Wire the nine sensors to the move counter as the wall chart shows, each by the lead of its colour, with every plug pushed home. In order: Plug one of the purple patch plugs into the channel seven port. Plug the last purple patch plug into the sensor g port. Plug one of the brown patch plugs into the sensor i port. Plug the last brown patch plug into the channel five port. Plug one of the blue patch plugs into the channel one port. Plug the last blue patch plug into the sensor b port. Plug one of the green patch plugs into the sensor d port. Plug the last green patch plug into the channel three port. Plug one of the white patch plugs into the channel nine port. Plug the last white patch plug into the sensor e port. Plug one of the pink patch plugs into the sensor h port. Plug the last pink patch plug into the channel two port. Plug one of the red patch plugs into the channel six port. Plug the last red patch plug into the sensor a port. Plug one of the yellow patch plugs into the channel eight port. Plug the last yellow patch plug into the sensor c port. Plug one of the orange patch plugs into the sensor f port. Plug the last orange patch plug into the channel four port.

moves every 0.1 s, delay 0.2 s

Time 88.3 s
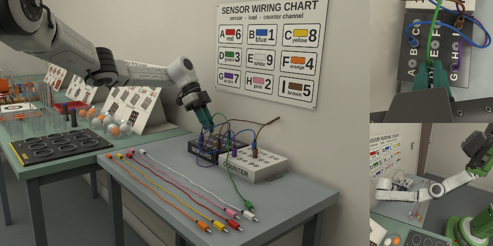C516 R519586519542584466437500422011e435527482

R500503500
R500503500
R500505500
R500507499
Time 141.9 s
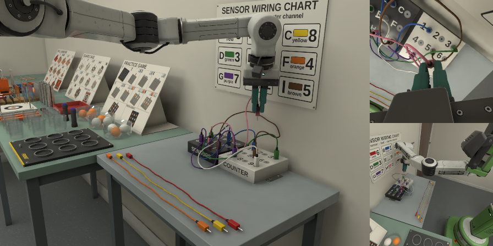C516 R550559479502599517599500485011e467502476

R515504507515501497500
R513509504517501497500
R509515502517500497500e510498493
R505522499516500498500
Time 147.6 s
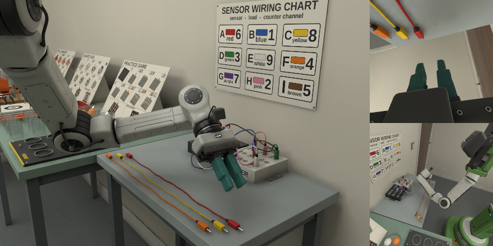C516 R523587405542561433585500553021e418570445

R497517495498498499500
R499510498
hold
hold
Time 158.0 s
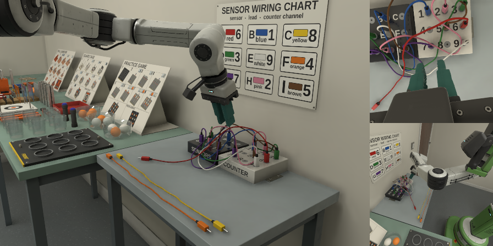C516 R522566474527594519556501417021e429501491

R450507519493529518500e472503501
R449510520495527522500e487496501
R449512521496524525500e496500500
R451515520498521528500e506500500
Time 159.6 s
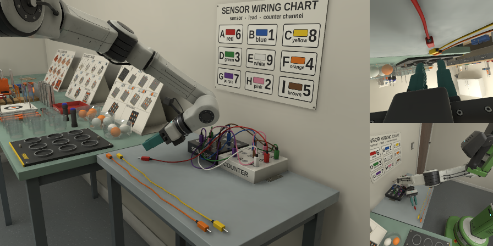C516 R465594497418554519477500403021e449510484

R501500500
hold
hold
hold
R499505498500500500497
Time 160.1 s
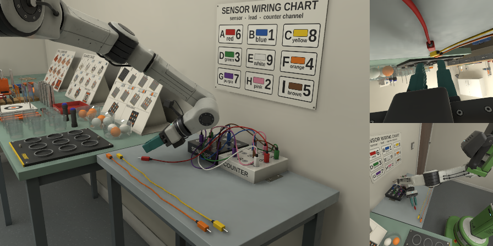C516 R465594497418554520477500403021e449510484

R498511497
R498515497500500500507
R499514499
R499511500
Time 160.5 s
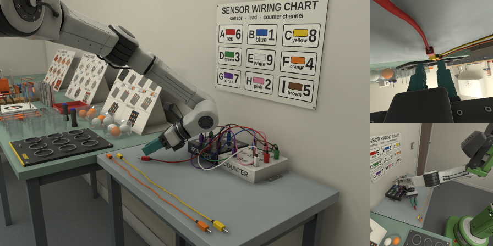C516 R465598496418554519477500403021e449513483

R500507500
hold
R500501500
hold
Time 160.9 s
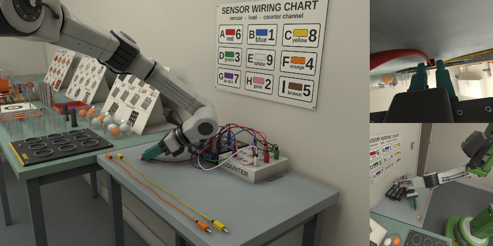C516 R464602496418554520477500403018e450516482

R500500500500500500482
hold
hold
hold
hold
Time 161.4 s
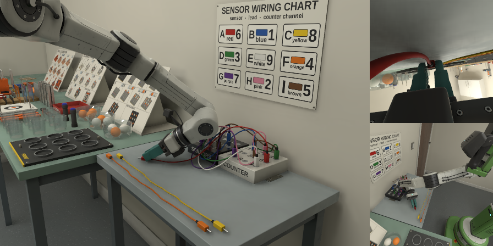C516 R464602496418554520477500403011e450516482

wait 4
Re495504500
Re491508500
R499497500500500499500
R501490500
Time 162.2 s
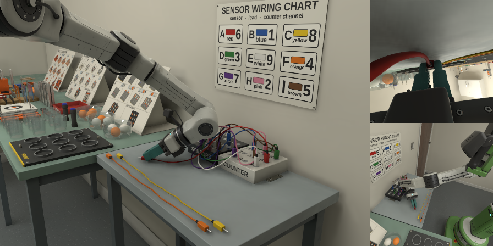C516 R464602496418554519477500403011e448518482

R503479501499501496500
R509466503497502487500
R516456507495503480500
R526453511493503477500
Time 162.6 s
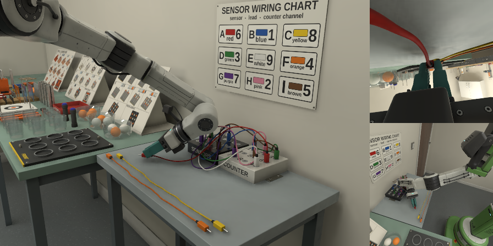C516 R466593497424562520475500403011e442511486

R534456514492503476500e469480509
R540459516492504475500e475494505
R544464519493504475500e484499503
R549469521493504476500e495500501
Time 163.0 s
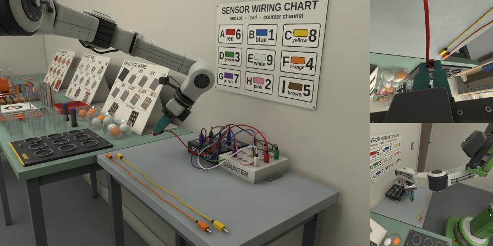C516 R478576501447584515471499404011e429501490

R552472523491504475500e502500500
R555476524490504474500e506503498
R554482524491504473500e509507498
R547489521491504475500e508510497
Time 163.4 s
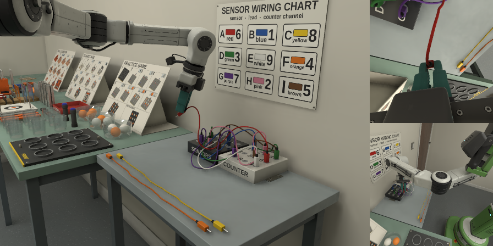C516 R499563511481598506465499406011e430501490

R537494518492503480500
R526498512496502489500
R517501506499501496500
hold
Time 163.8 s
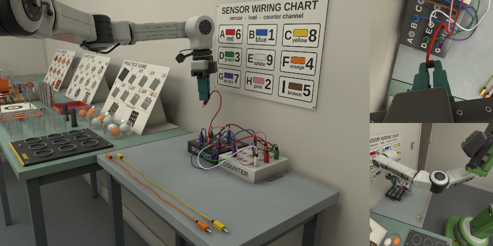C516 R518558520513599493460499408011e435504489

R502501500
hold
hold
hold
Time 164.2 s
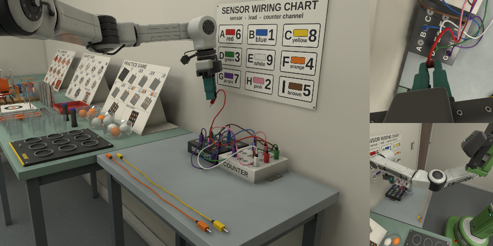C516 R520559520514599494460500409011e437504489

hold
hold
R500500499
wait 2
R505499503499500497500
R511499506497500493500
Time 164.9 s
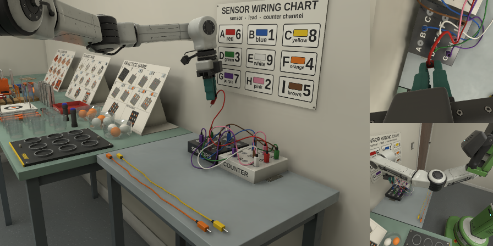C516 R520559520514599494460500409011e437504489

R514501508495500489500
R514505509494500486500
R511510509494499484500
R507516506494499484500
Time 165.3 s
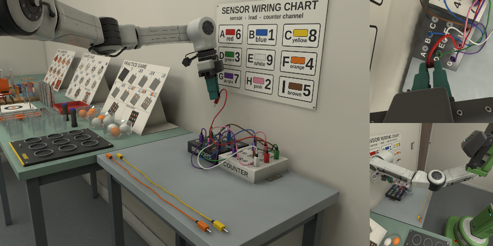C516 R525559522525596488459499409011e439508488

R503522505494500485500
R501528503494500487500
R500533501
R500535500499500497500
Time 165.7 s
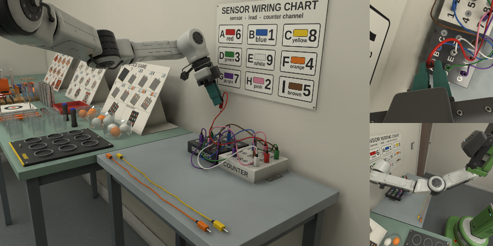C516 R527567525546587480460500409011e436519485

R501528500
R500521500
R500516500
R500516500
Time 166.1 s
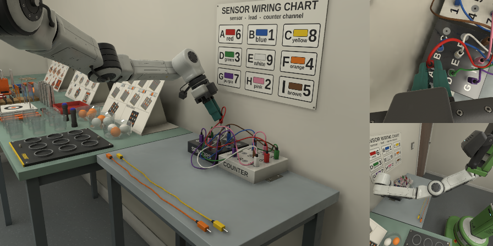C516 R527581525550584478459500409011e438525482

R500512500
R500508500
R500505500
R500504500
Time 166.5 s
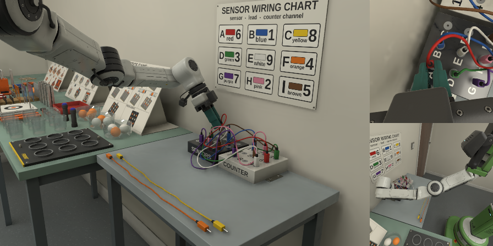C516 R527586525550584478460500409011e440527481

R500503500
R500504500
R500507499
R500510499
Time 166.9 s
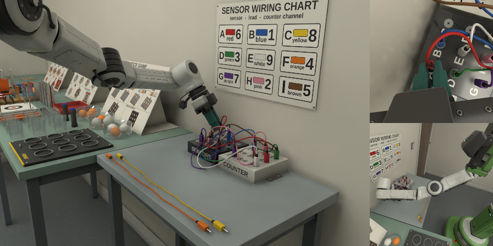C516 R527588526550584478460500409011e441527480

R500514499
R500517499
R500511500
R500507500
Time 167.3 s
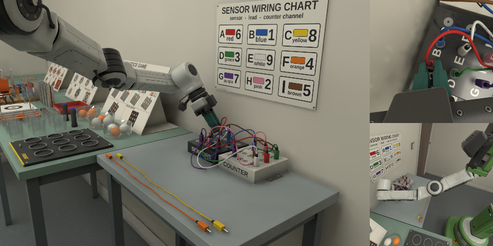C516 R527591525550583477459499409011e442528480

R500502500
R501499500
R501498500
hold
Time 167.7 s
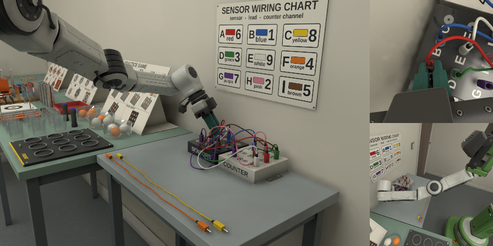C516 R527591525550584478459500409011e442528480

hold
R500498500501500500514
R500498500500500500510
hold
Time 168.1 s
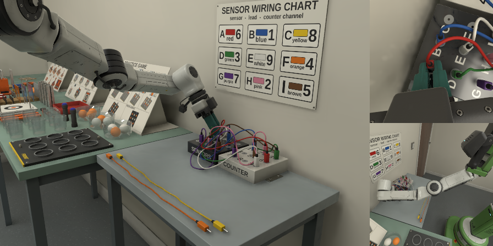C516 R527591525549584478459500409011e442528480

hold
hold
hold
R499495499e493497503
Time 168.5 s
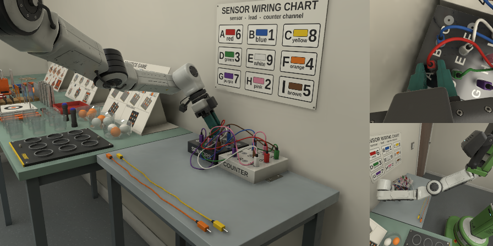C516 R527591525549584478459500409021e442528480

R496486500
R493475496501499502500
R491464486502497504500
R489461476504494510500
